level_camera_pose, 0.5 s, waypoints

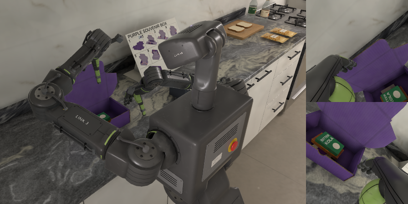R -80 741 1026, 1 100 0, -70 1 72, 96, tips 15 -12 123, 21 106 124, 4 106 125, -12 107 122, -28 104 102. L -255 566 1013, -5 100 5, 69 7 -72, 96, tips 15 12 123, 21 -106 124, 4 -107 125, -13 -107 122, -28 -104 102. Base. Camera 1759, 0 57 82, 100 0 0
R480685507501600500430501572096t500500500i500500500m500500500r500500500l500500500 L436642503495600505569507428096t500500500i500500500m500500500r500500500l500500500 B500500500

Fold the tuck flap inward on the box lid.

R479691506500600500430500572096 L425638516492599507569510428096
